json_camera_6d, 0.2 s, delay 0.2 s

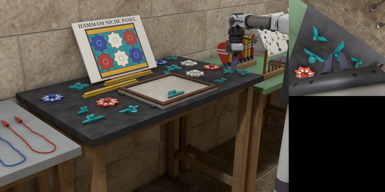R 434 -141 1671, 2 94 34, -6 34 -94, 17. Base. Camera 504, -2 -94 -34
{"arm": {"position": [0.434, -0.141, 1.671], "rotation": [0.998, 0.001, -0.061, -0.057, 0.339, -0.939], "gripper": 0.017}, "base": [0.000, 0.000, 0.000]}

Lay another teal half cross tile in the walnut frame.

{"arm": {"position": [0.348, -0.160, 1.658], "rotation": [0.999, -0.007, -0.038, -0.033, 0.340, -0.940], "gripper": 0.015}, "base": [0.000, 0.000, 0.000]}
